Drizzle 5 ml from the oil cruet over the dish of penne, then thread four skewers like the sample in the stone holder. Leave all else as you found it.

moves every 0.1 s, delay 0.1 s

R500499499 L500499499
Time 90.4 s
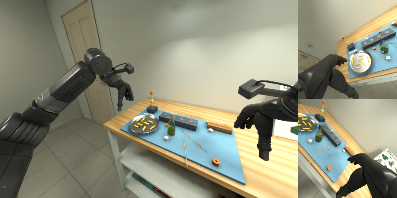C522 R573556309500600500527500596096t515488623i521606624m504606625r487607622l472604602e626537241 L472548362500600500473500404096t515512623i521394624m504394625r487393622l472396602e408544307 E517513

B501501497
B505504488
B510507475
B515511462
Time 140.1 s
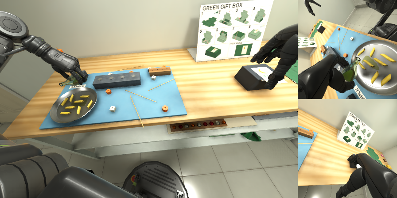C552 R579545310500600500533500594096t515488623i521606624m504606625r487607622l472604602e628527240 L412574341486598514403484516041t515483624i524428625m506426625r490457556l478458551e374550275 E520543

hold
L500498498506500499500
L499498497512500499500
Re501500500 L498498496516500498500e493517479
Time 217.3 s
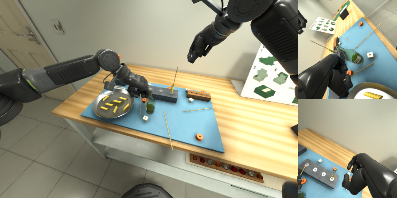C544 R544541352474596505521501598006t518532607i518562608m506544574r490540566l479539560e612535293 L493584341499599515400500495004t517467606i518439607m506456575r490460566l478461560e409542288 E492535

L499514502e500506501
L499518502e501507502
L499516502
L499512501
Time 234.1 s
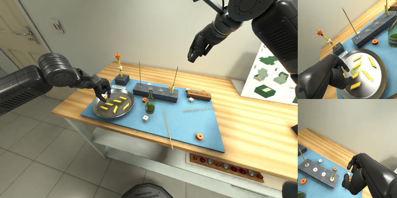C544 R544541351474597505521501598006t518532607i518562608m506544574r490540566l479539560e612535294 L453584338504600499473500404008t515470624i515437625m506457574r490460566l479461560e384553267 E492535

L501509498e501501500
L502520498500500501500e499505499
L501524498
L500522499
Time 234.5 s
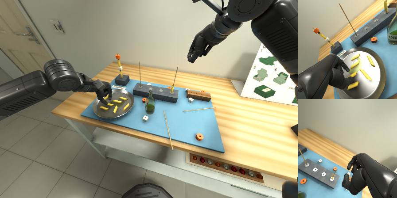C544 R544541351474597505521501598006t518532607i518562608m506544574r490540566l479539560e612535294 L453589338503600499473500404008t515470624i515437625m506457574r490460566l479461560e384554267 E492535

L500511499
L500504498
hold
hold
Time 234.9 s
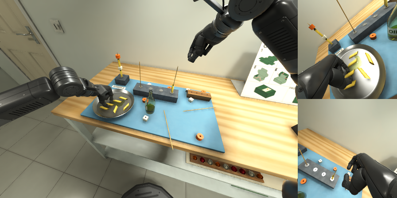C544 R544541351474597505521501598006t518532607i518562608m506544574r490540566l479539560e612535294 L454593338503600499473500404008t515469624i515436625m506457574r490460566l479461560e384556266 E492535

Lt500497500i500502500
L500501499t500495500i500504500
hold
Lt500494500i501505500
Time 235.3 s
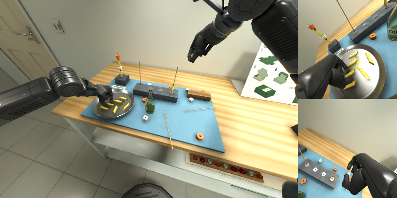C544 R544541351474597505521501598006t518532607i518562608m506544574r490540566l479539560e612535294 L454593338503600499473500404005t515467625i515438625m506457574r490460566l479461560e384556266 E492535

Lt500495500i501505500
Lt500494499
Lt500497499i500501500
Lt500497499i500501499m500500499r500500499l500500499
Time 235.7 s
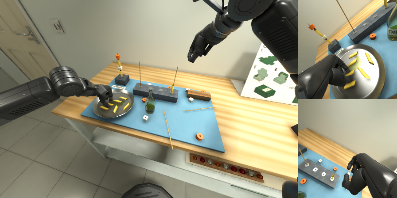C544 R544541352474597505521501598006t518532607i518562608m506544574r490540566l479539560e612535294 L454593338503600499473500404000t515465625i516442626m506457574r490460566l479461560e384556267 E492535

hold
Lm500500498
L500500499l500500499
L500494499
